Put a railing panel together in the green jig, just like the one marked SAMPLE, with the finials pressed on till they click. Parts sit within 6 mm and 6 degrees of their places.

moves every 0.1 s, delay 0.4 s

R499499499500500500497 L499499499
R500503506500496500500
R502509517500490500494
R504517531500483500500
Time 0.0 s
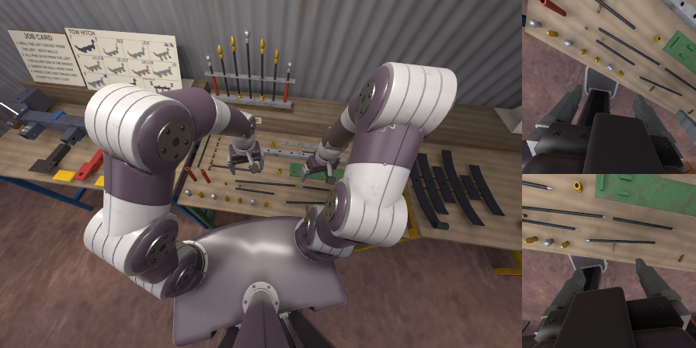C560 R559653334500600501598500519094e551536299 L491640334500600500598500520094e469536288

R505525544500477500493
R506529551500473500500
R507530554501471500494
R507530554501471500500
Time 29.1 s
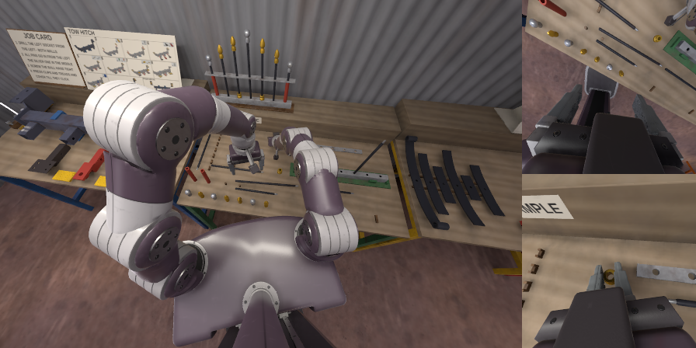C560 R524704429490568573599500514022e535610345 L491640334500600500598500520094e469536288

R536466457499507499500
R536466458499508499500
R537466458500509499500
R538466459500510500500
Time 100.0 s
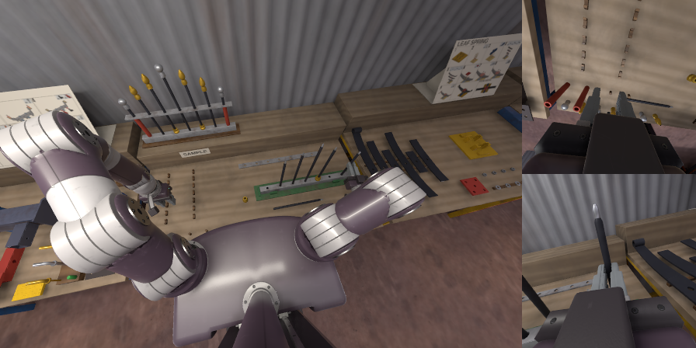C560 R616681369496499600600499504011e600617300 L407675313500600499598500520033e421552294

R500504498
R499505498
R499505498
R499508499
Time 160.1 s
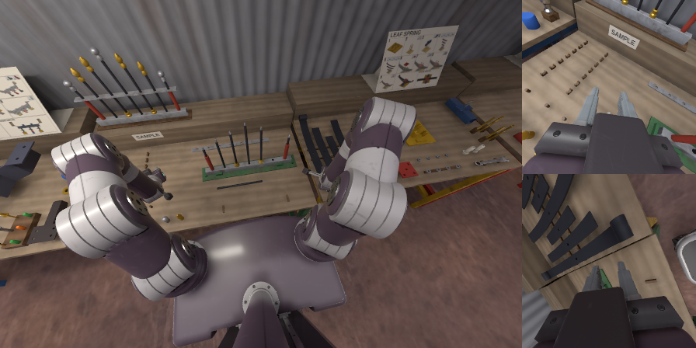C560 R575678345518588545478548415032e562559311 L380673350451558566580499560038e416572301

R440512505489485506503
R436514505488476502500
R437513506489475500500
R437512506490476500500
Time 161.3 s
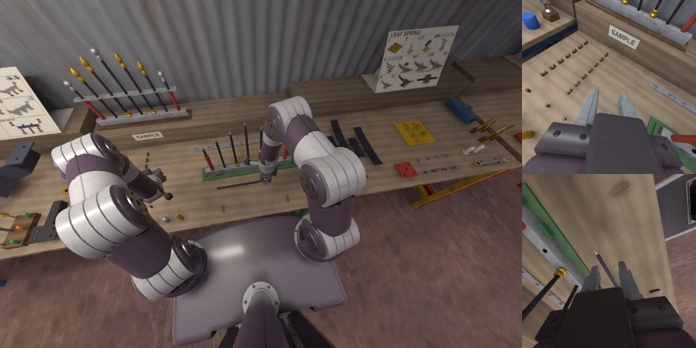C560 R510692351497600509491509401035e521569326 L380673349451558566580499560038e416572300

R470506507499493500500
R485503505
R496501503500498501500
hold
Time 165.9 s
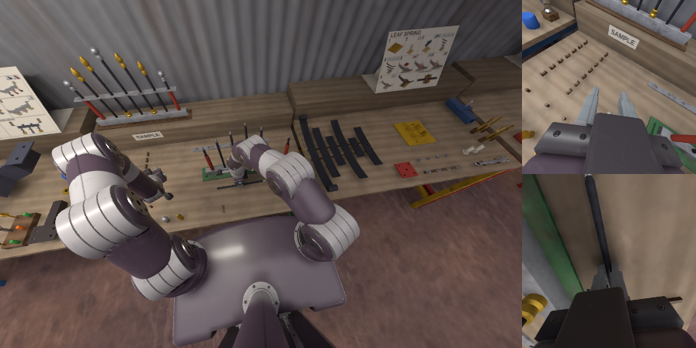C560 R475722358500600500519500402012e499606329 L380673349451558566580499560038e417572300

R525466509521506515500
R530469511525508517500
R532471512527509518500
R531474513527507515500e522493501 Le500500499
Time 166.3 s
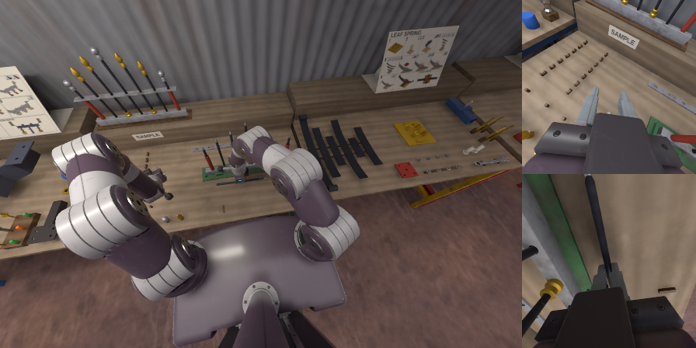C560 R478711359494600507516508402011e501596328 L380673349451558566580499560038e417572300

R524480510524495504500
R516486507521483492500
R512490506520478485500
R511490506520477482500
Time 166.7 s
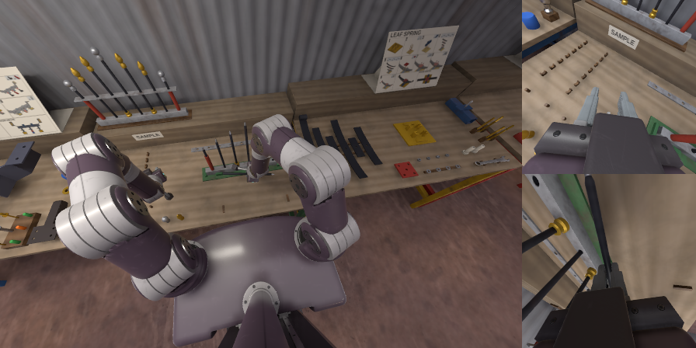C560 R489698364472585544498545411011e512582325 L380673350451558566580499560038e417572301

R512489507520478481500
R512488508520479481500
R513488508521479481500
R513487509521479481500 L501499499
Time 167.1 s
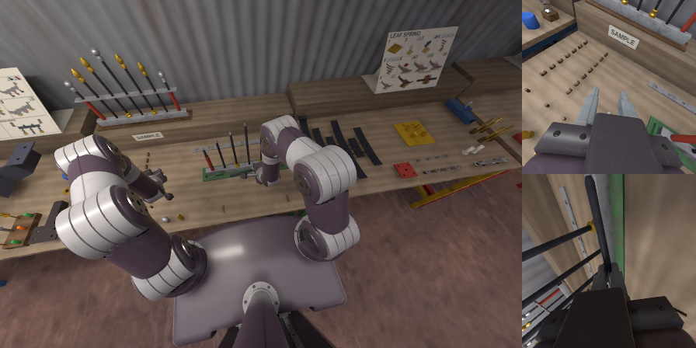C560 R496694367468573560520567428011e517583325 L380674350451558566580499560038e417573300

R514485511522478484500
R515482513523478488500
R517481515525479489500
R518479517527481488500
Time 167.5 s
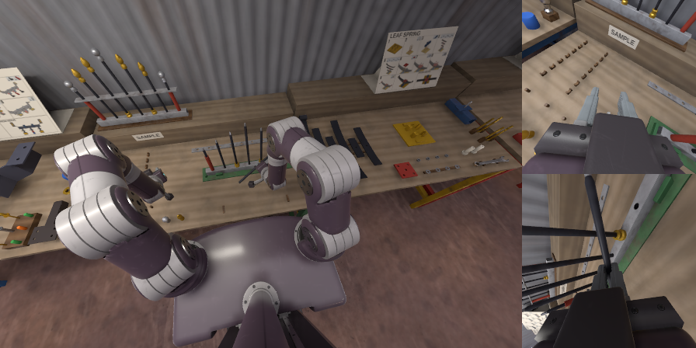C560 R500689371467563570558572463011e521584326 L380674350451558566580499560038e417573300

R519477521528484487500
R521476524529487487500
R521477526531489487500
R521479525531490487500
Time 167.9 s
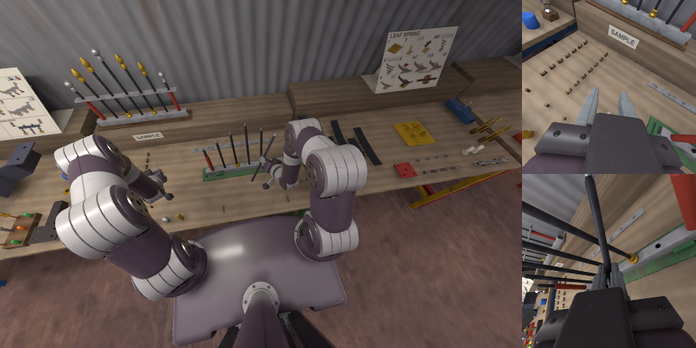C560 R507682377454543577579560514011e533588329 L380674349451558566580499560038e417573300

R519485522528493488500
R516491517524495490500
R510502511516497493500
R505510504508499497500
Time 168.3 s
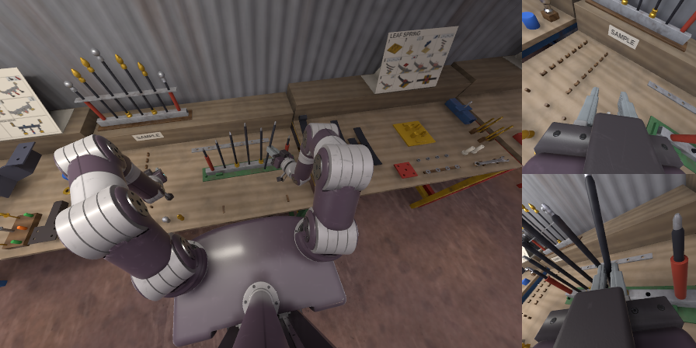C560 R516672388444518581582528550011e547593331 L380674349451558566580499560038e417573300

R502509501
hold
hold
hold
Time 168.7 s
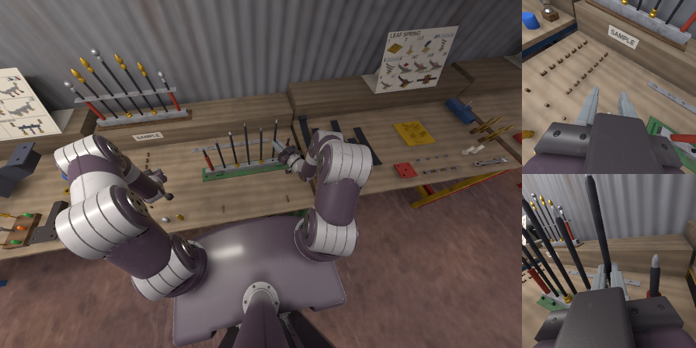C560 R521671394439501580580501561011e554602332 L380674349451558566580499560038e417573300

R500498499500500500500
R500499499
R500501498
R500502497
R500502497
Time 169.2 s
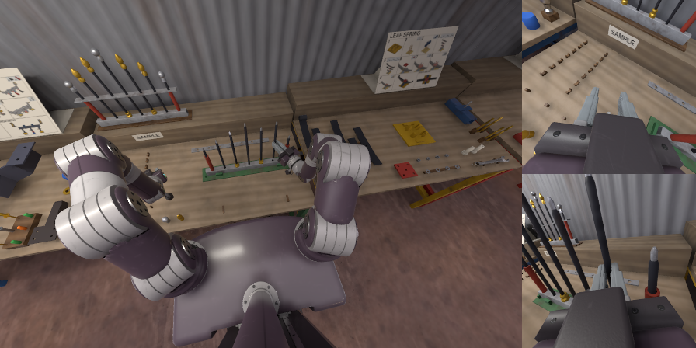C560 R522673395440501580580500560011e555606333 L380674349451558566580499560038e417573300

R500503497
R499503497
R499503496
R500503496
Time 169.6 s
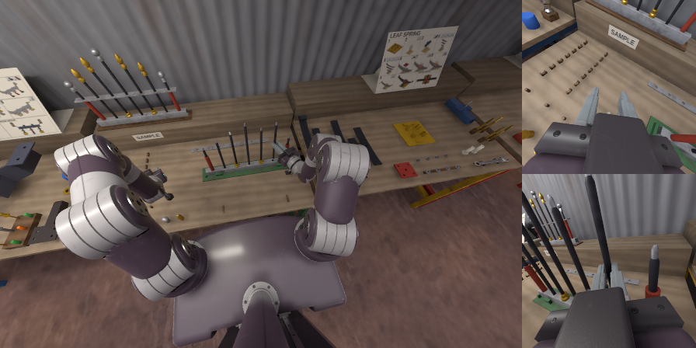C560 R521673394440501580580500560011e555606333 L380674349451558566580499560038e417573300

R500503497
R500504500
R501504501
R501503502
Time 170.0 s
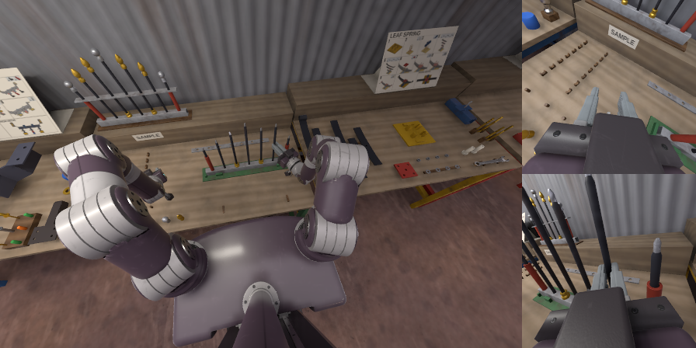C560 R521675393440501580580500560011e555608332 L380674349451558566580499560038e417573300

R501503502
R500504502
R501504502
R501504501
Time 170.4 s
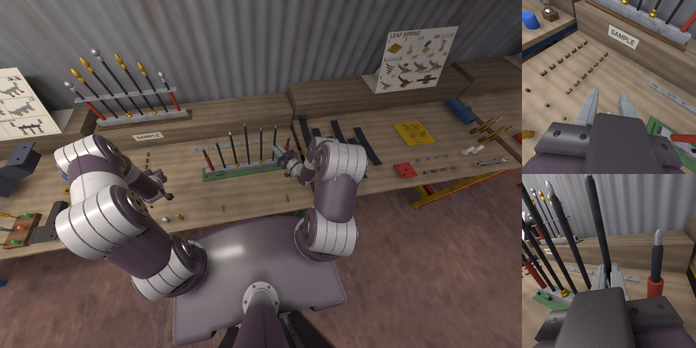C560 R521677393440501580580500560011e555610333 L380674349451558566580499560038e417573300

R501503500
R500503499
R500504497
R500503497501500500500
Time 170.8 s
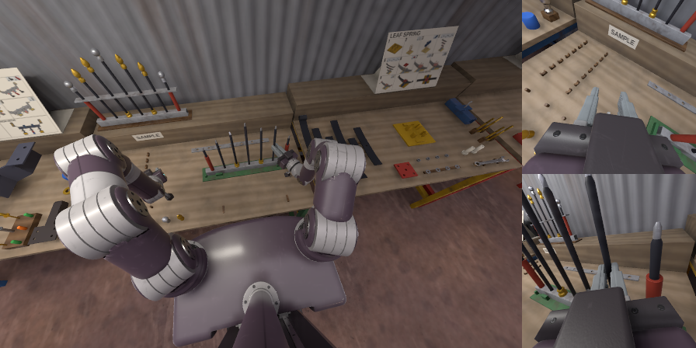C560 R521679395440501580580500560011e555612333 L380674349451558566580499560038e417573300

R500503497
R500504497
R500505498
R500505498
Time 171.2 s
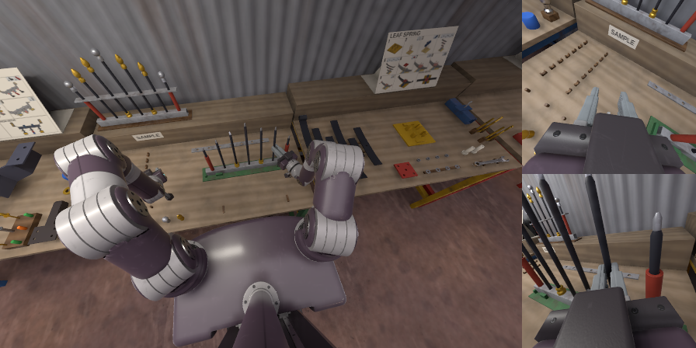C560 R521682394440501580580500560011e555615333 L380674349451558566580499560038e417573300

R500504498
R500504498
R501505498
R501505498
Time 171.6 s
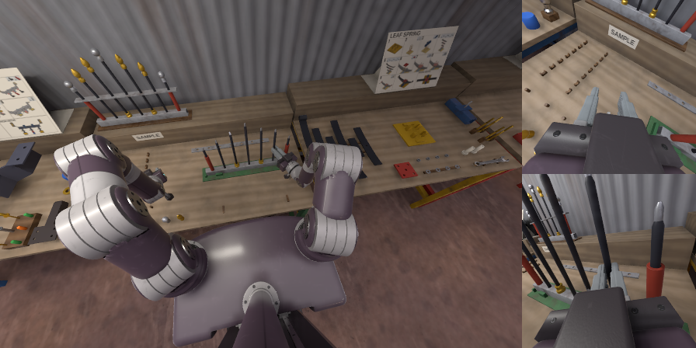C560 R521684394440500580580500560011e555617333 L380674349451558566580499560038e417573300

R500505499
R500505499
R500505498
R500507498
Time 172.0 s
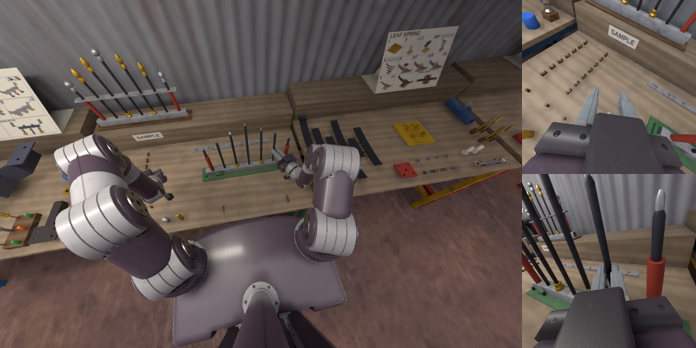C560 R521686394440499580580500560011e555620332 L380674349451558566580499560038e417573300

R500500500500500500500
R500500500499500500500
hold
hold
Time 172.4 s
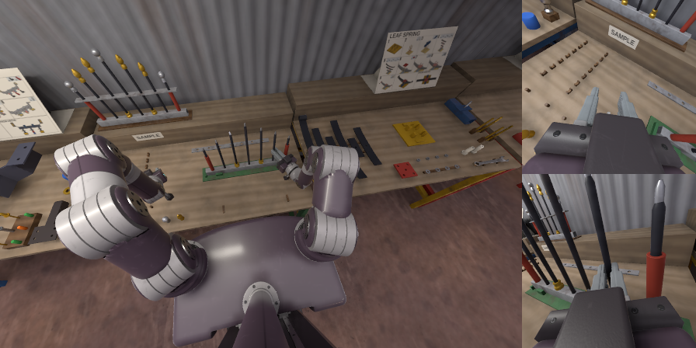C560 R521687394440499580580500560012e555622333 L380674350451557566580499560038e417573301

hold
hold
R500499499500500500500
hold
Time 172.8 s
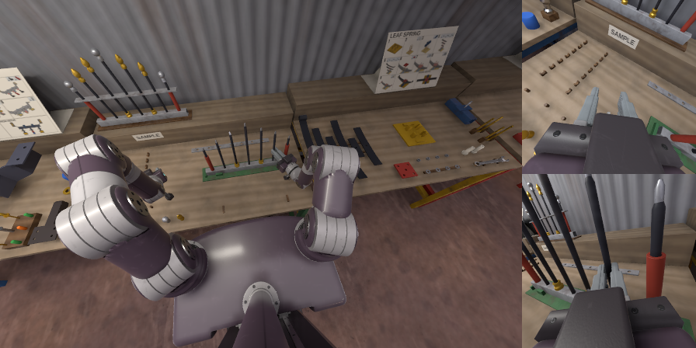C560 R521687394440499580580500560011e555621333 L380674350451558566580499560038e417573300

hold
hold
hold
hold
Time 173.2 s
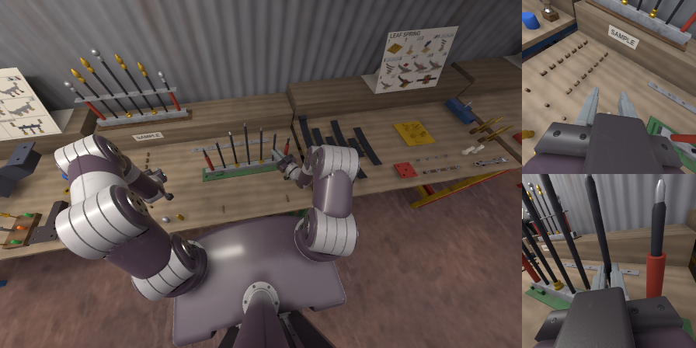C560 R521687394440499580580500560011e555621333 L380674349451558566580499560038e417573300

hold
hold
hold
R500499499500500500521
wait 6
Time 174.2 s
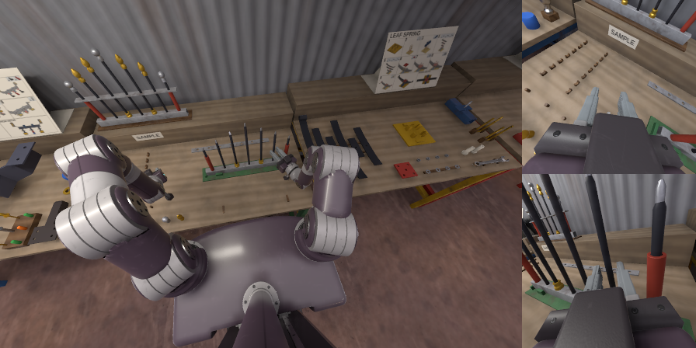C560 R521687394440499580580500560032e554621332 L380674349451558566580499560038e417573300

hold
hold
hold
R508499489499502499500
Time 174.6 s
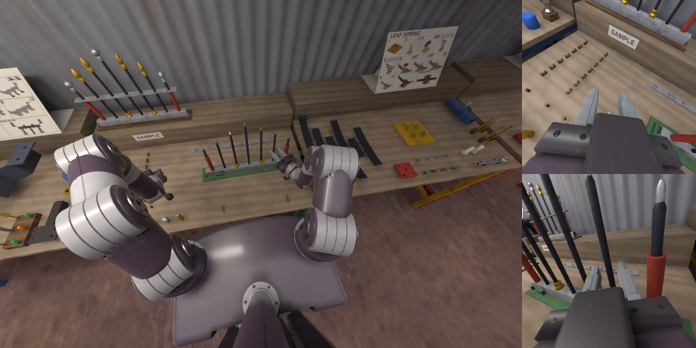C560 R521687394440499580580500560032e554621332 L380674349451558566580499560038e417573300

R516497479498504499500
R520490472499505500500
R519481471500505500500
R513467474500502500500
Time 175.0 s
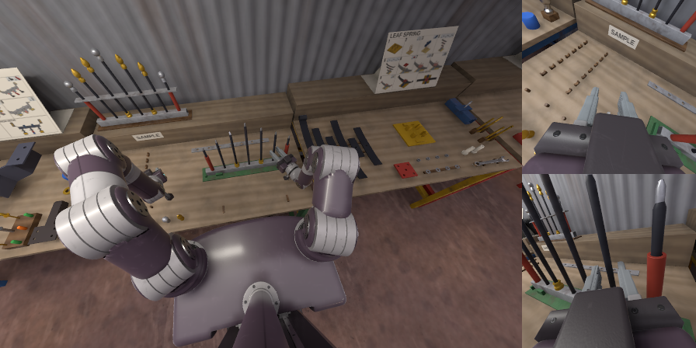C560 R521687394440499580580500560032e554621333 L380674349451558566580499560038e417573300

R506454479500499500500
R503446481500497500500
R502441480
R503439479501497501500
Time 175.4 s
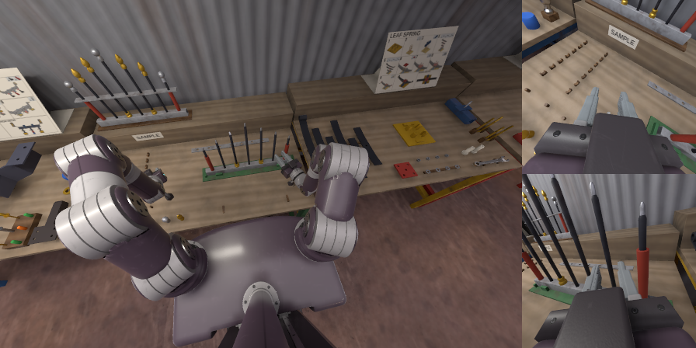C560 R528683384445501584584500555032e559615329 L380674349451558566580499560038e417573300

R503439478501496501500
R503439479
R502439479502497501500
R502440479
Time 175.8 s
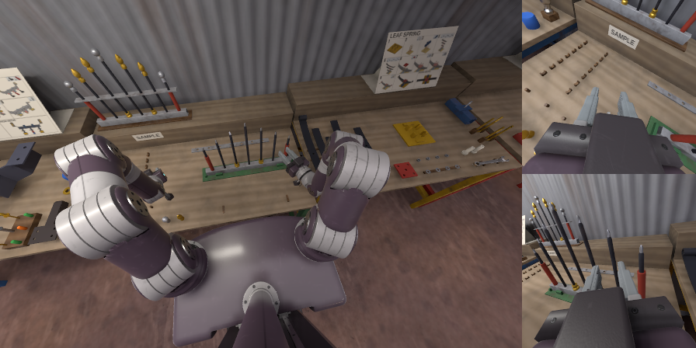C560 R531662375444503583583500556032e563593324 L380674349451558566580499560038e417573300

R503444481502498501500
R502456485
R501469489
R501483494
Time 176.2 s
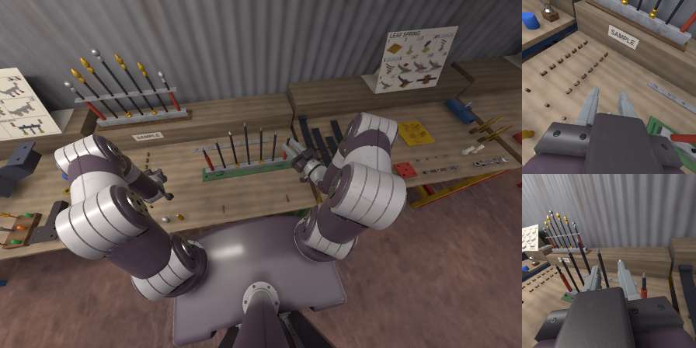C560 R532637366442502581581500558032e564568313 L380674350451558566580499560038e417573300

R501493498501499501500
hold
hold
B501500500
